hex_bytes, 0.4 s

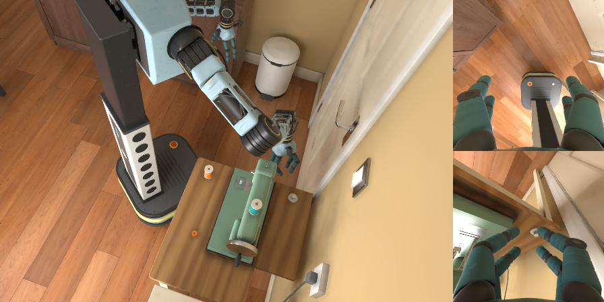R 325 1215 637, 14 88 -45, 95 0 30, 26, tips 19 -21 131, 19 21 131, -19 21 131, -19 -21 131. L 86 1188 1240, 0 100 0, 55 0 -84, 112, tips 19 66 131, 19 -66 131, -19 -66 131, -19 66 131. Base. Camera 1308, 7 86 50, 100 -8 0

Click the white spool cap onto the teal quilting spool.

58E8A9AD298B7C1A95C57800800800800800800800800800800800800800800800800800800000800800800800800800800800800800800800800800800
